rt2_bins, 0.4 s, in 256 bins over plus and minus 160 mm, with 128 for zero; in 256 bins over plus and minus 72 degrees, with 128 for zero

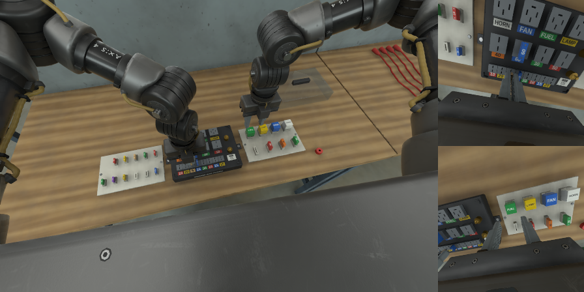R 454 -191 109, 0 0 -100, 7 -100 0, 42. L 361 43 76, -1 1 -100, 6 -100 -1, 4. Base. Camera 115 -13 603, 47 -8 -88, -16 -99 0

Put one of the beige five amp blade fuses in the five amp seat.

0 139 54 121 128 128 128 158 128 127 125 128 128 128 255 128 128 128
